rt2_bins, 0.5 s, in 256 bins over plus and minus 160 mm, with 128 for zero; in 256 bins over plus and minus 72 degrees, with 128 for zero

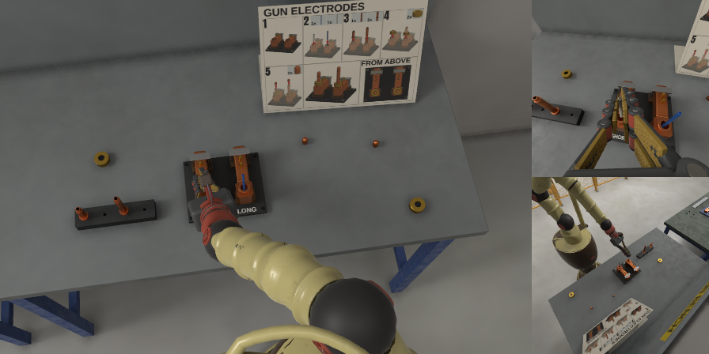R 573 82 175, 76 -8 -64, -10 -99 0, 4. Camera 38 174 1428, 35 -17 -92, -44 -90 0

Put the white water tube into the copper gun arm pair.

0 128 128 118 128 128 128 255
